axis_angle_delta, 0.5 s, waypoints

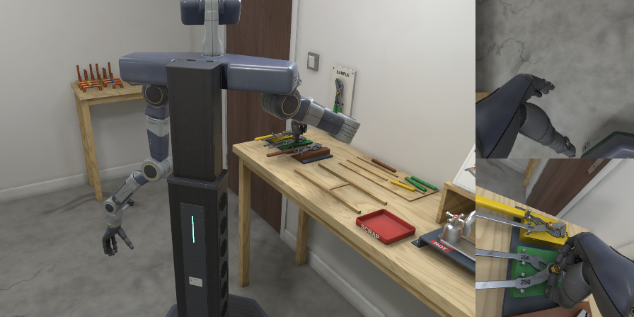R 617 -186 893, 3 0 -100, 95 32 3, 9, tips 17 30 107, 18 65 108, 6 43 74, -10 40 66, -21 40 59. L 107 468 496, -9 -47 -88, -15 -87 48, 96, tips 15 12 123, 21 -106 124, 4 -106 125, -13 -107 122, -28 -104 102. Base. Camera -1187 -453 1612, 87 26 -41, 29 -96 0

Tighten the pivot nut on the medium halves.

right position: 0.4 0.1 0.1; rotation: 0.01 0.00 1.00 42.9; gripper: 0.9; thumb: 0.0 0.0 0.0; index: -0.1 0.0 0.0; middle: 0.0 0.0 -0.1; ring: 0.0 0.0 -0.1; little: 0.0 0.0 -0.2
left position: 0.0 0.0 0.0
base: 0.1 0.0 -0.1
